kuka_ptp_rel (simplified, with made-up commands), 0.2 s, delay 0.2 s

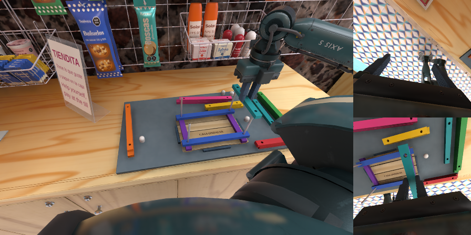R joints 85 101 -74 121 -84 98 45, 298 -452 167, 1 -1 -100, -41 -91 0, 19. L joints -18 127 28 86 125 -97 13, 420 419 337, 0 0 -100, 0 -100 0, 110. Torso joints 397. Base. Head -34 46. Camera 96 -45 474, 58 -39 -71, -56 -83 0

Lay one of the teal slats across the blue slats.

R: PTP_REL {A1 -0.79, A2 0.21, A3 -0.82, A4 0.19, A5 -0.67, A6 -1.46, A7 -0.10}
R: GRIP(0.0)
